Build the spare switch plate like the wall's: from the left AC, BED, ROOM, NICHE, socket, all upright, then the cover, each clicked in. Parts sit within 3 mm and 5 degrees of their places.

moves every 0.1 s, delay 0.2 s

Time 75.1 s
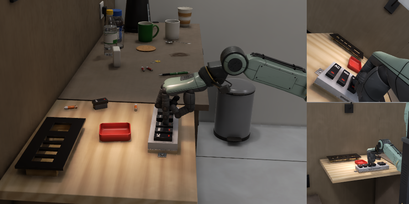C523 R511636537472596501404472507000t527553596i523558649m507552590r486548580e641605536

R500485517
R502491521
R502503519i500501500
R502511512
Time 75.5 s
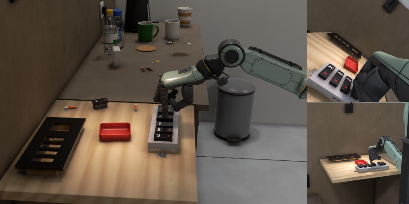C523 R511631543474597501404474507000t527553596i523557649m507552590r486548580e638606535

R503514505
R503513501
R505516501i499502501
R505518501i499502501
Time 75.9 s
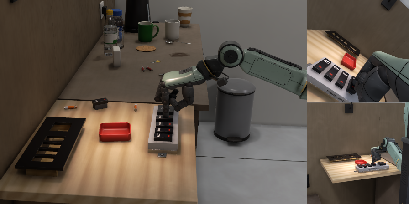C523 R512635546473596501404473507000t527552597i523558649m507552590r486548580e639605534

R504519501
R501515501i500498499
R499512501
R497506501
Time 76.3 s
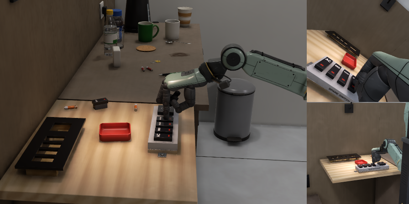C523 R512635546471596501404471507000t527553596i523560650m507552590r486548580e641605534

R496498501i500497499
R498493513i501496499
R501490533
R503492532i500501500
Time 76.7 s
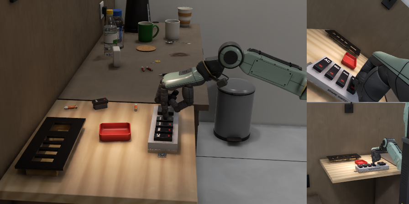C523 R511635547474596501404474507000t527553596i523557649m507552590r486548580e639605534

R501497515
hold
R500500499i500499500
Ri500497499
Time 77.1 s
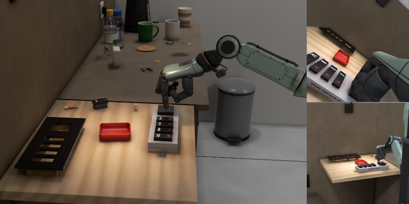C523 R512632557474597501404474507000t527553596i523557648m507552590r486548580e635606533

R501501509i500499500
R501503522i500502501
R501505522
R501507510
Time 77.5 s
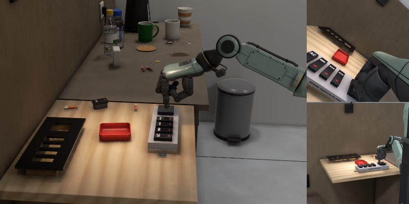C523 R512632560474597502404474507000t527553596i523556649m507552590r486548580e635606533

R502508502
R503510499
R503511500
R503514500
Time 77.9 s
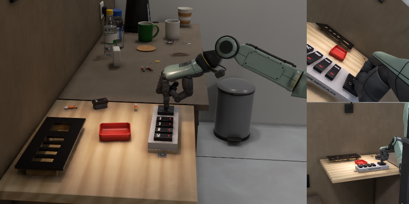C523 R513635564473596502404473507000t527553596i523558649m507552590r486548580e634606532

R503516500i500499500
R503517500i500498499
R502516500i500497499
R500513500
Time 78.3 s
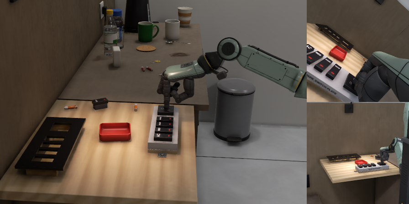C523 R513635564471596502404471507000t527553596i523560650m507552590r486548580e635606532

R498506500i500496499
R497499500i500495498
R497491500
R499482500i500498499
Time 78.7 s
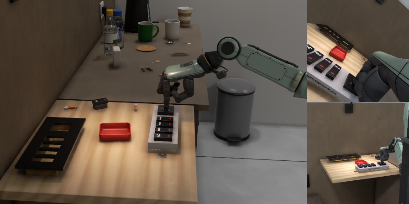C523 R513635564473596501404473507000t527553596i523559649m507552590r486548580e635606532

R500482499i500501500
R500487500i500502501
R499493500
R500497500
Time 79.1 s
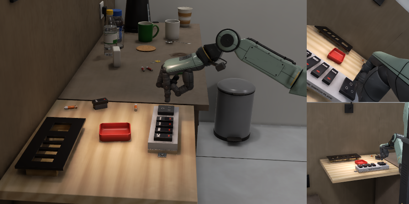C523 R513628564474597502404474507000t527552597i524556648m507552590r486548580e632606533

hold
R500500500
hold
R499506500
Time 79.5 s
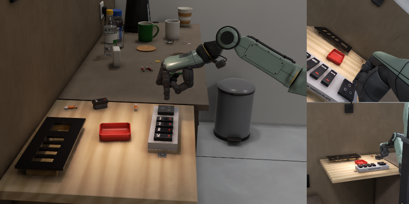C523 R512627564474597502404474507000t527553596i524557649m507552590r486548580e632606533

R499513500500499500500
R500516500
R500515501
R502514500
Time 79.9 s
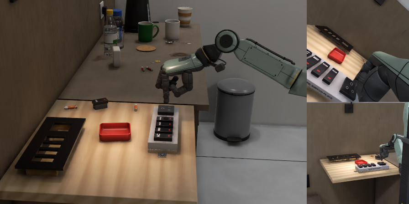C523 R512631564474597502404474506000t527553596i524557649m507552590r486548580e632606533

R504514500
R506514501
R507518501
R506521501i500498499
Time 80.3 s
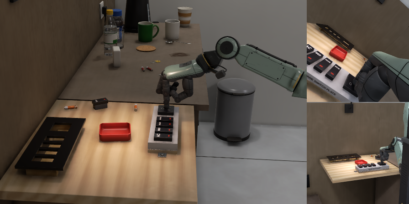C523 R513635564472596501404472506000t527553596i523559650m507552590r486548580e635606532

R505522502
R503519502i500496499
R500514501
R497507501i500495499
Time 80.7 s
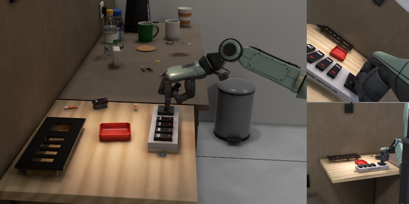C523 R514636564470595501405470506000t527553596i523562650m507552590r486548580e636605531

R495498501i500493498
R495490501i501493498
R497482500
R500482499i500501500
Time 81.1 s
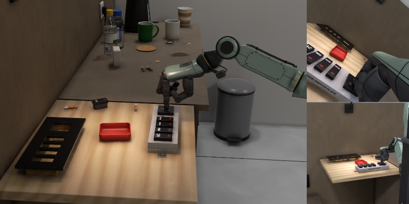C523 R512634564474596501404474506000t527553596i523556649m507552590r486548580e633606533

R501486499
R500492500
hold
hold
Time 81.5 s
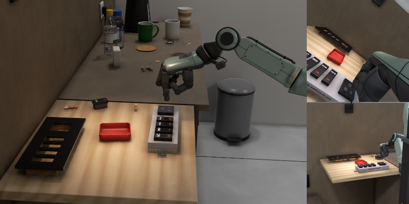C523 R512628564474597502404474506000t527553596i523557648m507552590r486548580e632606533

hold
Ri500502501
Rt498500513i498519504m500502506r500500502
Rt495482540i497551503m498519530r499503518
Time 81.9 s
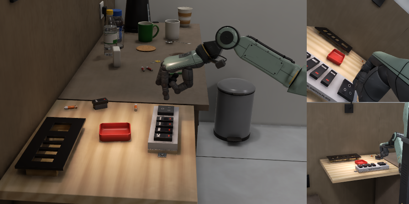C523 R512628564474597502404474506000t527553596i523557649m507552590r486548580e632606534

Rt495449548i501577488m497560544r497534549
Rt496417522i506575474m498589529r497578549
Rt496425490i506542478m500574505r499592521
Rt497455480i504517487m501539493r501565495
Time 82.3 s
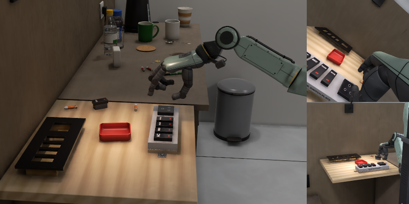C523 R512628564474597502404474506071t522519645i522625646m505593633r484566621e632606534

Rt498484485i501505494m500517492r501532487
Rt500495494r500514492
hold
R499500500t501503501i500498502m500498502r500500502
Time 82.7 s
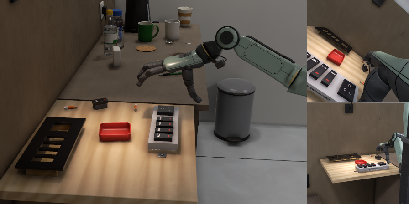C523 R512628564474597502404474506115t519457627i527654627m505653628r484651625e632606534

R496500498t500507505i500494506m500494506r500494506
R491500494500500499500t500509509i500491509m500491509r500491509
R478500486500500498500t500510509i500490509m500490509r500490509
R464500477499500497500t500511508i500489509m500489509r500489509
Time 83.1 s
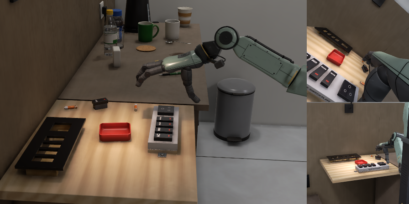C523 R511628563474597501404474506115t519461629i527651630m505651631r484651627e631606534

R454500470499500496500t500509506i500489508m500489508r500489508
R448500467499499496500i500494504m500495504r500494504
R446499465498499496500t500503502i500495503m500496503r500495503
R446499464498500496500t500502501i500496502m500497502
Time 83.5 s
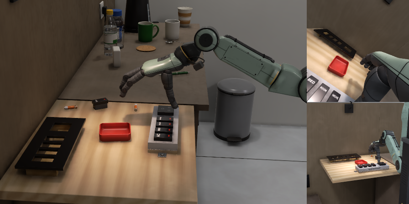C523 R494628552480598501402480506115t519474640i527637642m505637643r484637639e618606538

R445499465499500496500t500503502i500497502m500497502
R445499465499499497500t500499499i500498501m500497501
R447499466498499497500t500501499i500496502m500497501
R449499467498500497500t500499499i500500501m500500501
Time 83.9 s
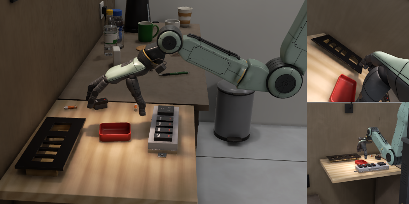C523 R470628536487599499401487506115t519478643i527633644m505634645r484634641e593601538

R453499470499500497500t500501501i500502500m500501500
R458500473499499497500t500506503i500499500m500499500
R462500476499499498500t500502502i501500500m500500499
R467502479499500499500m500501500
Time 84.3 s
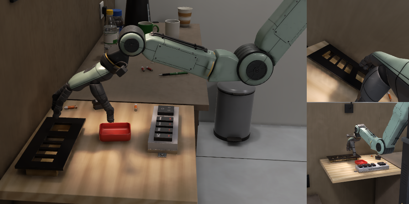C523 R449628522494600497400494506115t519478642i527633645m505633646r484634641e569590533

R470504482499500499500
R476508486499500499500
R483516491
R491520496
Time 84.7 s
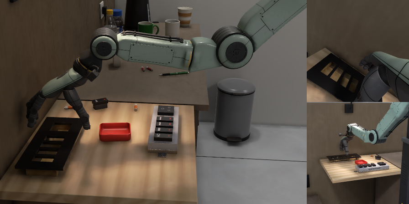C523 R434629512498600496400498505115t519480644i528633645m505634646r484634641e553576528

R497515499
R500508501t500500499
R501504501
R500501501500500500500
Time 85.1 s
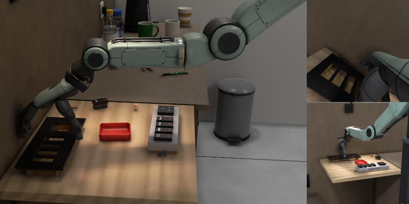C523 R431636510498600495400498505115t519480644i528633645m505634646r484634641e547570526

R500500501
hold
hold
R500503500
R500507500
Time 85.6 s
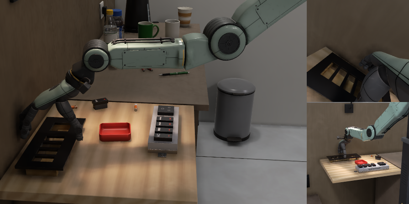C523 R431636510498600495400498505115t519480643i528633645m505634646r484634641e547570527

R500513500
R500518500i500497501m500498501r500499501
R501515500t500503502i500493503m500494503r500495503
R500508500t500507505i500491505m500491504r500492504
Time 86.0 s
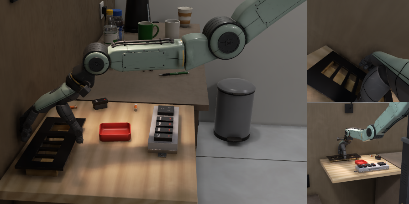C523 R431641510498600495400498505115t519480643i528633645m505634646r484634641e546568526

R500503500t500510505i500490504m500490503r500490503
Rt500503501i500503498m500490501r500490502
Rt501501499m500489500r500490501
Rt501507502i499498501m500501500r500498501
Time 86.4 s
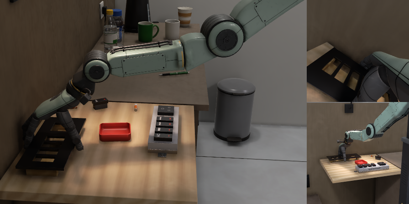C523 R431644510498600495400498505115t519481645i528627648m505624650r484626645e546568526

Rt500513505i499495503m500502501r500499500
Rt499518506i500492503m500502501r500499500
Rt500516505m500497501r500497501
Ri500491503m500497500r500496501
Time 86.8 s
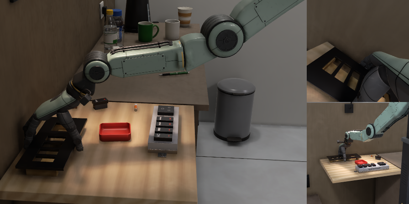C523 R431644510498600495400498505115t520482646i527630647m505622650r484623645e546568526

hold
Rr500497501
R500501500
R500496500
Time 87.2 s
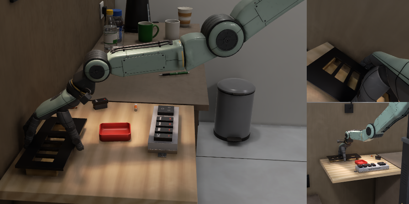C523 R431644510498600495400499505115t520481645i527629648m505621650r484623645e546568526

R500489501
R505480502
R511475504
R517477506
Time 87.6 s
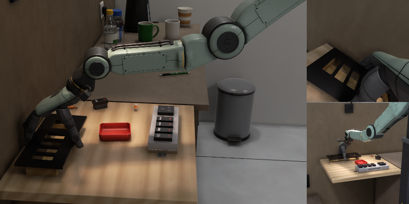C523 R431640510498600495400498505115t520482646i527629647m505621650r484623645e547569527

R524486509
R530495512
R534498513
R540499515
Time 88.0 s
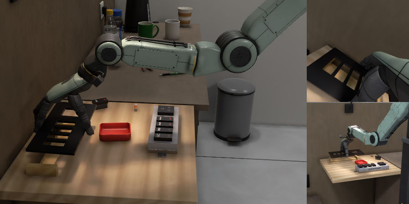C523 R441633513497600495400498505115t520482646i527629647m505621650r484623645e556579528

R545500517
R550500519
R555500521500501499500t499514504
R559501523
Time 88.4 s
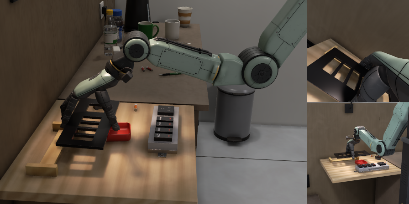C523 R462632521497600495400497505115t520482646i527629647m505621650r484623645e578595533

R561501523
R562501523
R561501523
R556502521
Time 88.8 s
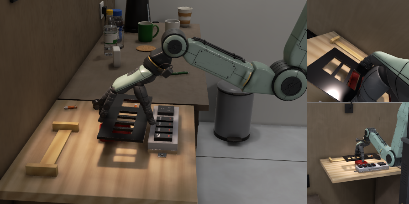C523 R489632532497600495400497506115t520482646i527629647m505621650r484623645e602604537

R545505517
R531507512
R515507506
R505506503500501499500
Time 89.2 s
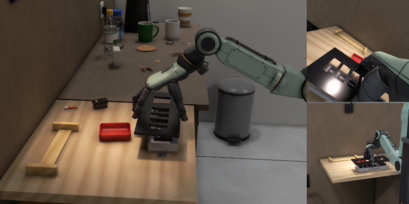C523 R509634539497600495400497506115t520482646i527629647m505621650r484623645e621606537

hold
hold
hold
R499503500500499497500
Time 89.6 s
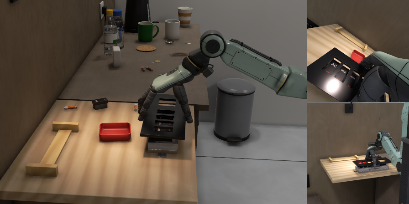C523 R510635540498600495400498507115t520482646i527629647m505621650r484623645e623606537

R497506500499499495500
R497507500499499495500
R498507500499499496500
R499505500499499497500
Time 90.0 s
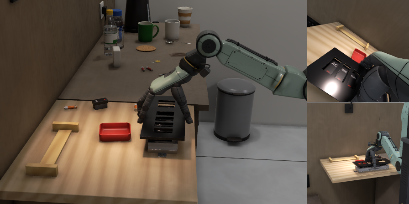C523 R509638540504600494400504505115t520482646i527629647m505621650r484623645e619606537

R500504500
R501502500
R502501500
R503501500500500501500
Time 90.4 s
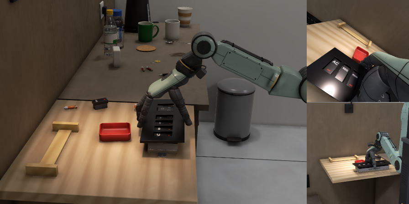C523 R509640540506600493400507504115t520482646i527629647m505621650r484623645e617606537

R502501499
R501501499500500502500t499513504i499491503r501496501
R500502500500500503500
R500503500501500503500
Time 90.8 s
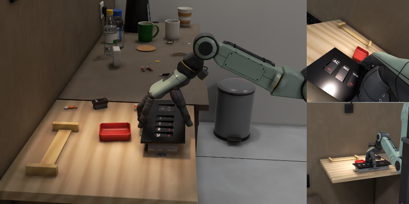C523 R510640540504600493400505505115t520482646i527629647m505621650r484623645e620606537

R500503500501500503500
hold
hold
hold
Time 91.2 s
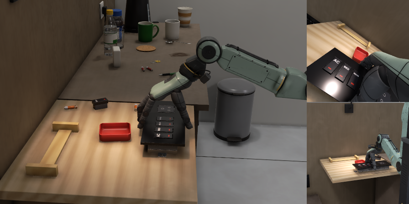C523 R510641540501600494400501505115t520482646i527629647m505621650r484623645e622606537

R500500500t499506502i500496501m500499500r500498500
R500501500t500499500i500499500m500499500r500499500
R500501500i500501500m500501500r500501500
R500501500i500502499
Rt500500499m500502500r500502500
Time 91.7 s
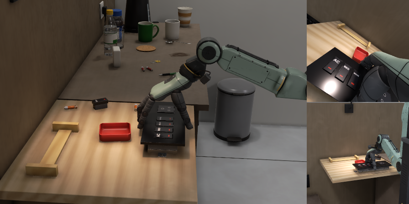C523 R510642540501600494400501505115t520480645i527629647m505621650r484623645e622606537

Rt500499499i500501499m500502500
Rt500495497i500505497m500505499r500505498
Ri500506496m500511495r500509495
Rt499499498i500503498r500508496
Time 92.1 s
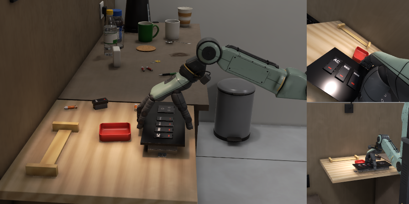C523 R510642540501600494400501505115t520479644i527631646m505624650r484626645e622606537

R500499500t499502500i500499500
Rt501502500
Rt500501501
R500499500
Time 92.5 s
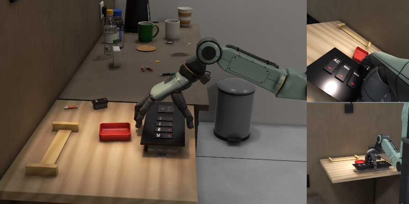C523 R510642540501600494400501505115t519478642i527635644m505634645r484634641e622606537

R500493500t499500500
R500485501500499501500
R501473508501495504500
R504466515502490508500
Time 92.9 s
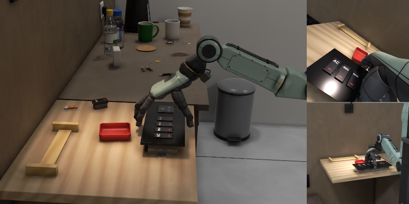C523 R510639540500600494400501504115t519478643i527634644m505634645r484635641e622606537

R505475521502485512500
R505490525501483514500
R504497524501485513500
R503499517501490509500
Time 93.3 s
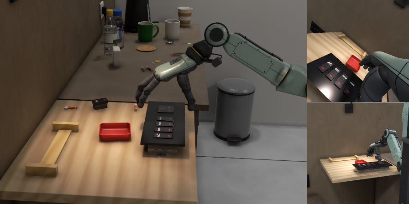C523 R511628547487599495402486486115t519478643i527634644m505634645r484635641e623606537

R502501509500494505500
hold
R500500501
hold
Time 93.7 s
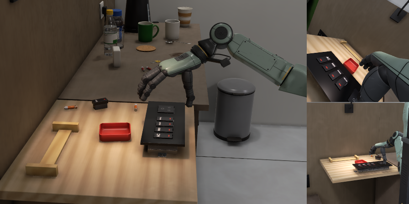C523 R511628554475597492407474472115t519478643i527634644m505634645r484635641e626606536

R500500500
Rt504503501i500502500
Rt534522505i502511495m500507499r500502499
Rt566560495i504519489m501519496r498513495
Rt567594471i506529478m501536487r497522490
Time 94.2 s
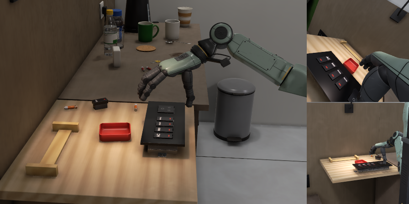C523 R511628554475597493407474473115t531484645i528638642m505636645r484635641e626606536

Rt526609449i505522482m501536483r495527485
Rt485584454m500523485r496520486
Ri501507492m500510491r497512490
Rt483515493i499502499m500505495r499507493
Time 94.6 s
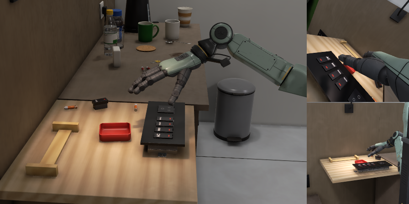C523 R511628554476597493407474473048t590605599i534667621m506678628r479665625e626606536

Rt493497504i493479519m499482514r500496503
Rt491479513i489439535m499424526r502449524
Rt482462513i491407528m501383492r506396506
Rt468451503i496422510m503403449r508395459
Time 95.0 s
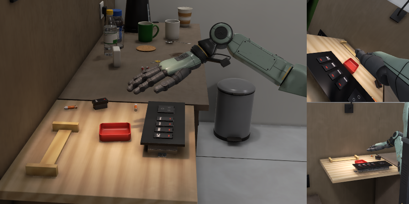C523 R511628554475597493407474473026t572616596i529656632m505668636r478665625e626606536

Rt465456492r506441440
Rt476472494i502479495r503484459
Rt490489496i501490497m501498492
Rt497498498m500500494r500499495
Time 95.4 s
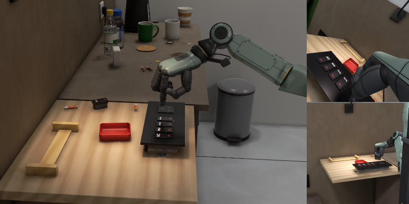C523 R511628554475597493407474473000t536560602i522567652m508553597r486550589e626606536

R500504500t497497497i500496499m500500496r500500497
R500514500t498498499
R500519500501500501500t498498499
R500517500i500501500
